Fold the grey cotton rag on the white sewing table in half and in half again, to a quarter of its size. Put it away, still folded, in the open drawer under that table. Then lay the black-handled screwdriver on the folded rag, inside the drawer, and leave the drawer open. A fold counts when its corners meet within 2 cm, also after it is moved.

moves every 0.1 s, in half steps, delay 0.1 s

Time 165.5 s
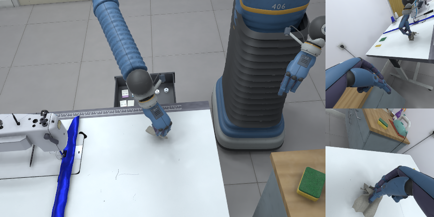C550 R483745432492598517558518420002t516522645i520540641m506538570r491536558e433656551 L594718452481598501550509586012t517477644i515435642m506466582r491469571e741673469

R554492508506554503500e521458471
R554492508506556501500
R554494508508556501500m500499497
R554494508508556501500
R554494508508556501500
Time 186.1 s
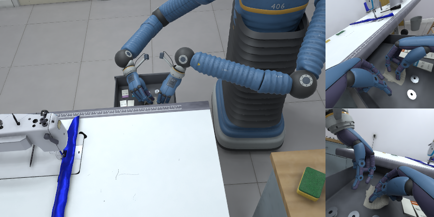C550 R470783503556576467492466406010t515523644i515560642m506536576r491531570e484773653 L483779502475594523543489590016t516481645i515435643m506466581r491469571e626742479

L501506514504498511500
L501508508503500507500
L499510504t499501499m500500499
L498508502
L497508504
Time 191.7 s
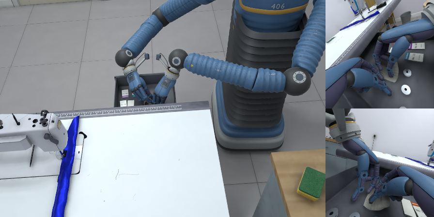C550 R470782503556576467492465407011t514522644i515560642m506536576r491531570e484773653 L480784505488597520554489583015t516481645i515436642m506466581r491469571e619739480

R508502503t500501500
R505504507 Li500494502
R503502509t500501500 Li500493502
R500500510
R500500512
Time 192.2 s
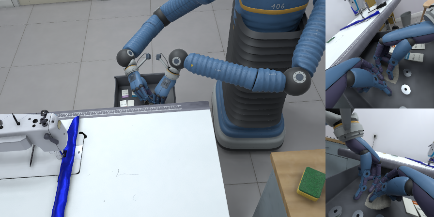C550 R471783504556576467492465407009t516524645i515560642m506536577r491531570e486773655 L480784505488597520554489583015t516481645i515436642m506466581r491469571e619739480

R500498512t498499500 Li499493503
hold
Rt497497500
Rt497496499
Rt496496499
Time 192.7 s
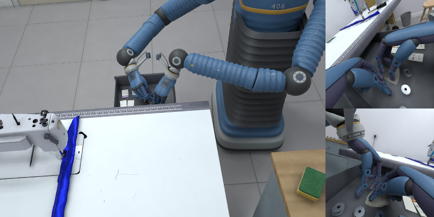C550 R471783506556576467492465407008t517525645i515560642m506536577r491531570e487773656 L480784505488597520554489583015t516481645i515436642m506466581r491469571e619738480

Rt496496499
R498490500500502498500t496496499
R494484499502502498500 L502502500i499492502
R493488493t496496499
R496496489t499499500 L502504500
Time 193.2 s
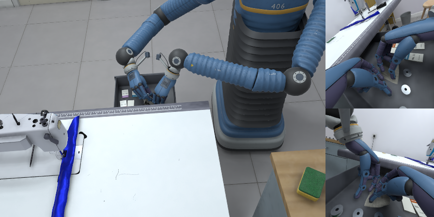C550 R470782505556576467491466406010t515523644i515560642m506536577r491531570e486773656 L480784505488597520554489583016t516481645i515435643m506466581r491469571e619738480

R499502494
R500504500 L502504502i499493501
R499502506
R500498510t499500500
R500498512t499500500
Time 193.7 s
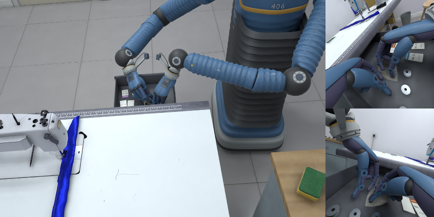C550 R469783504556576467491466406010t516523645i515560642m506536577r491531570e485773654 L480784505488597520554489583016t516481645i515434642m506466581r491469571e619738480

R500498512 Li499494502
R500498512
R500496512t498499500
R500496512
R500498510t497498500 Li500495502
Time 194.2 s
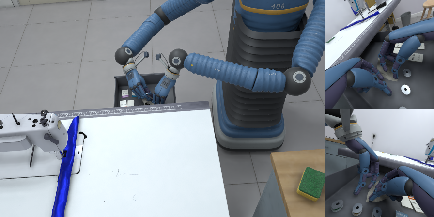C550 R469783507556576467491466406009t516524645i515560642m506536577r491531570e487773657 L480784505488597520554489583016t516481645i515434642m506466581r491469571e619739480

R501498506
Rt497498499
Rt497497499
hold
L502496500500500500500
Rt497498499 L504492501
R502496502t496497499 L508490501
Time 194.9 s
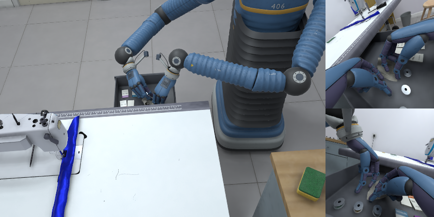C550 R469783508556576467491466406009t516524644i515560642m506536577r491531570e487772657 L480784505488597520554489583017t516481645i515433643m506466581r491469571e619738480

L510486500i499499500
L509482497i500503499
L509482496501494506500i500505499
Rt496497499m501499502 L511484494502488511500i501504499
L512484492504486513500
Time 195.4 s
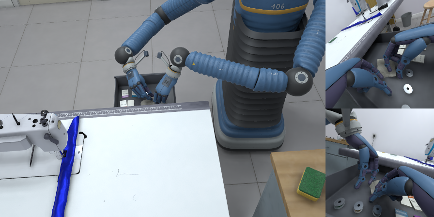C550 R469783508556576467491466406009t515524644i515560642m506536578r491531570e487772658 L482781504486597520553490584017t516481645i515433643m506466581r491469571e621738479

Rt496496499 L512482492503484515500i500501499
L511486494504486513500
Rm500500503 L509490496502490511500
hold
hold
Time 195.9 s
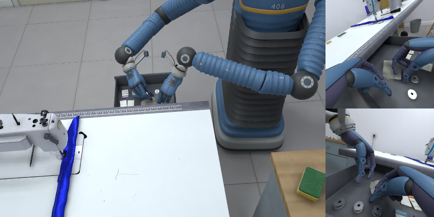C550 R469783508556576467491466406010t515523644i515560642m506535578r491531570e487772658 L483778502473594521543493590016t516481645i515435642m506466581r491469571e627744479

Rt496496498 L500496500
Rm500500503
L502496500
Lt499501499m500499500
R500490500502500500500m500500503 L502486500e494490497
R501476496506500501500 L504470501500502500500e493482493
